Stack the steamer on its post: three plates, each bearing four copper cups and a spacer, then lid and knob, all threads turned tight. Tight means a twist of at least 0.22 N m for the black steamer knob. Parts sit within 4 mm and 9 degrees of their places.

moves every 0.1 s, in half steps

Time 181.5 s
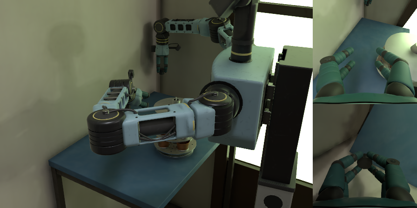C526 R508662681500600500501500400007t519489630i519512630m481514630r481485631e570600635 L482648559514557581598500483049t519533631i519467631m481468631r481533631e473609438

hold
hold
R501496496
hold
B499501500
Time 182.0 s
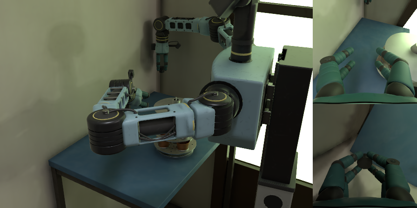C526 R508661681500600500501500400007t519489630i519512630m481514630r481485631e570600635 L482648559514557581598500483049t519533631i519467631m481468631r481533631e473609438

B493507500
B483517500
B472528500
B464535500
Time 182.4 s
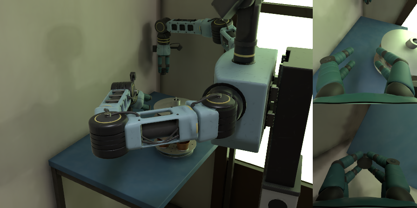C526 R511662674500600500501500400007t519489630i519512630m481514630r481485631e574599627 L485648552514558580598500483049t519533631i519467631m481468631r481533631e477609430

B462536500
B467532500
B476523500
B488511500
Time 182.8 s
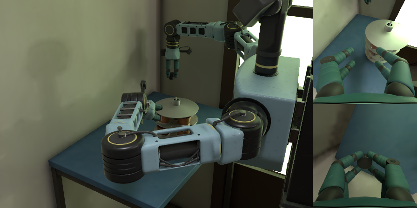C526 R520659654500600501500501400007t519489630i519512630m481514630r481485631e581600610 L494647533514557581598501483049t519533631i519467631m481468631r481533631e485609413

hold
hold
hold
hold
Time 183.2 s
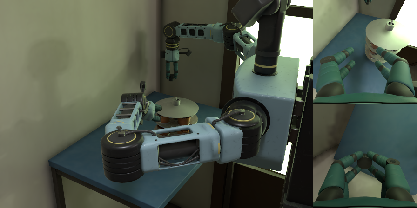C526 R519661656500600500501500400007t519489630i519512630m481514630r481485631e581600609 L493648534514558581598500483049t519533631i519467631m481468631r481533631e485609413

hold
hold
hold
hold
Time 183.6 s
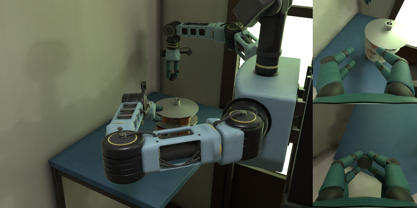C526 R520660655500600500501500400007t519489630i519512630m481514630r481485631e582600609 L494648533514557581598500483049t519533631i519467631m481468631r481533631e485609412

hold
hold
hold
R501486463500482500500
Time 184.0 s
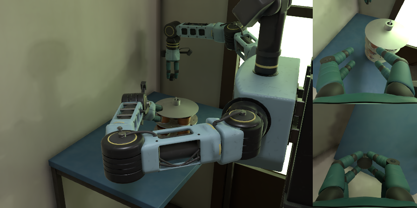C526 R520661655500600500501500400007t519489630i519512630m481514630r481485631e582600609 L494648533514557581598500483049t519533631i519467631m481468631r481533631e485609412

R501474429500462500500
R500460389500442500500
R500450368500430500500
R502446354500422500500
